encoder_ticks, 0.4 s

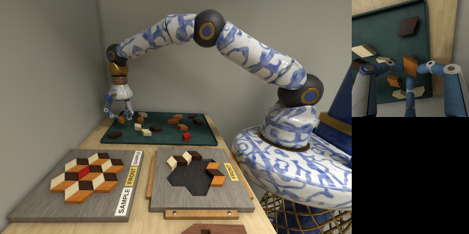R joints 8 56 -14 57 12 67 21, 654 -152 49, 0 -1 -100, 75 -66 1, 26, tips 0 -23 132, 19 12 132, -14 8 130. Torso joints 511. Base. Camera 462 467 338, -5 -91 -41, -100 3 5
2135,2687,1889,2698,2186,2816,2286,26,0,-23,132,19,12,132,-14,8,130,511,0,0,2048

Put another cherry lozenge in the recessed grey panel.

1993,2528,1805,2998,2195,2686,2489,11,0,-20,130,15,8,130,-14,8,130,510,0,0,2048
